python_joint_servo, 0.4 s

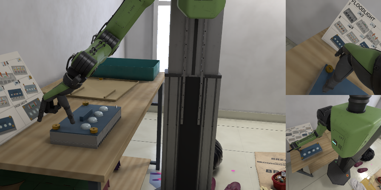R joints -2 37 90 -90 93, 382 -499 85, 0 0 -100, -4 -100 0, 72, tips 15 -12 123, 15 105 124, 6 44 75, -10 40 66. Torso joints 843. Base. Camera 1313 -136 461, -96 -7 -28, -8 100 2
arm.servo_j([-0.038, 0.649, 1.568, -1.564, 1.624])
arm.gripper.move(0.072)
arm.move_thumb(0.015, -0.012, 0.123)
arm.move_index(0.015, 0.105, 0.124)
arm.move_middle(0.006, 0.044, 0.075)
arm.move_ring(-0.010, 0.040, 0.066)
torso.move(0.843)
base.move(0.000, 0.000, 0.000)

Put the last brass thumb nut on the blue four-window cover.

arm.servo_j([-0.064, 0.674, 1.607, -1.587, 1.637])
arm.gripper.move(0.048)
arm.move_thumb(0.015, 0.006, 0.124)
arm.move_index(0.015, 0.092, 0.125)
arm.move_middle(0.006, 0.043, 0.075)
arm.move_ring(-0.010, 0.041, 0.065)
